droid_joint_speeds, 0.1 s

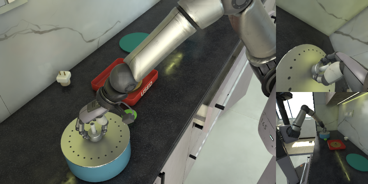R joints 147 -5 9 99 -20 -12 24, 575 -69 931, 0 0 -100, 100 7 0, 29, tips 13 18 104, 19 58 105, 5 59 105, -8 36 47. Torso joints 690. Base. Camera 467 378 1492, -3 -73 -68, -100 7 -3

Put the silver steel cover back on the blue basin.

[0.02, 0.01, 0.01, 0.00, 0.00, -0.02, -0.01, 0.78, -0.029, -0.260, 0.103, 0.019, 0.136, 0.049, 0.004, 0.135, 0.053, 0.000, 0.000, 0.000, 0.000, 0.000, 0.000, 0.00]
